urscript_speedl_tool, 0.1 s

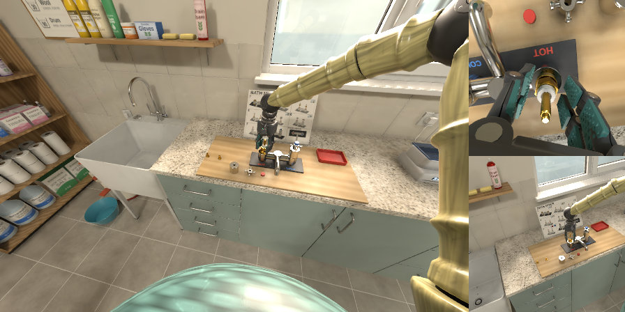R 153 498 634, 0 100 -1, -78 1 63, 45. Base. Camera 612, 0 66 75, 100 0 0

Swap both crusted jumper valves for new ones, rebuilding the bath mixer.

speedl(in_tool([0.000, 0.000, 0.000, 0.00, 0.00, 0.00]), a=5)
rq_move(243)
set_base([0.000, 0.000, 0.00])
